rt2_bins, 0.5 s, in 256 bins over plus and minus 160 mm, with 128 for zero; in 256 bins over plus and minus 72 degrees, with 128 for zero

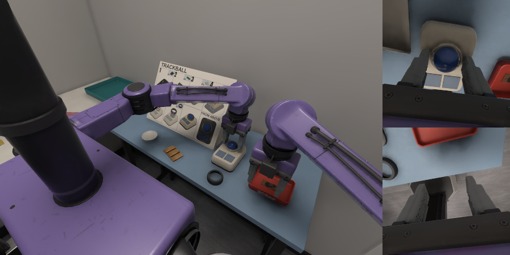R 362 -231 932, 0 0 -100, -6 -100 0, 62. L 532 -71 864, 0 0 -100, -9 -100 0, 54. Base. Camera 15 -242 1348, 65 46 -61, 57 -82 -2

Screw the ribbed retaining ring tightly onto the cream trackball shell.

0 137 175 115 128 128 107 58 110 152 166 128 128 128 108 128 128 128
